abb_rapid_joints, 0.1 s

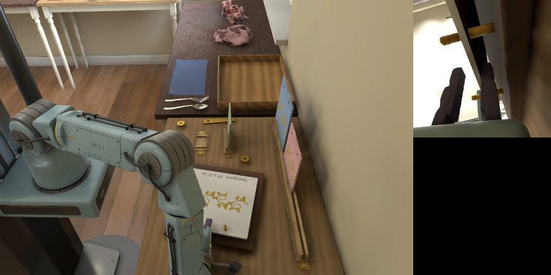R joints 24 76 -21 92 25 133 47, 497 -137 39, 19 97 -14, -3 -14 -99, 22. Torso joints 582. Base. Camera 544 -650 819, -6 75 -65, 100 4 -4
MoveAbsJ [24.4,76.3,-20.9,92.4,25.3,132.6,46.9], vmax, fine, tool0;
g_MoveTo 21.9;
Set_torso [582.3];
Set_base [0.0,0.0,0.0];

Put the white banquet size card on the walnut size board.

MoveAbsJ [24.2,76.2,-21.3,92.6,25.5,132.4,46.9], vmax, fine, tool0;
g_MoveTo 26.7;
